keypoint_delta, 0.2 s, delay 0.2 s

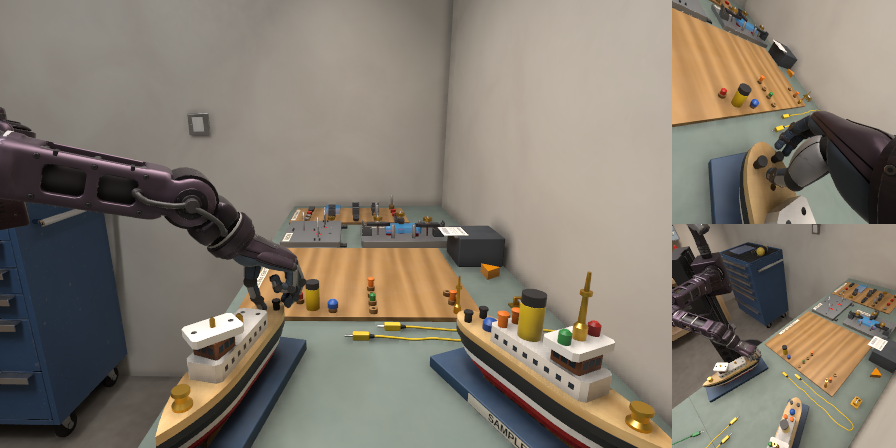R -91 256 529, 4 100 6, 88 -6 47, 24, tips 13 19 104, 20 56 105, 6 55 105, -8 35 53, -18 34 48. Base. Camera 357, 0 26 97, 100 1 0

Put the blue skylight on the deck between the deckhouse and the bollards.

R502470505505500502497500498t500503500i500501499m500500500r500499501l500500501 B500500500
